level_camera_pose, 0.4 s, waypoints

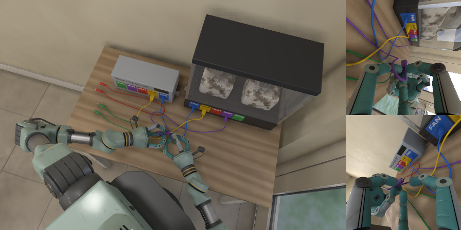R 35 1011 301, -40 9 91, 3 100 -8, 28, tips 0 -22 133, 19 11 132, -20 11 133. L 0 1007 308, 91 34 23, 15 -80 58, 6, tips 0 13 133, 9 -6 134, -8 -5 133. Base. Camera 1101, 3 93 37, 100 -4 0
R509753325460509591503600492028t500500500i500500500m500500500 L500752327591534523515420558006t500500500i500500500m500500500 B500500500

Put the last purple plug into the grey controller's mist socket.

R510752324460508591503600492029m501500500 L482755343575536556508412546000t500488492i484510486m515508486
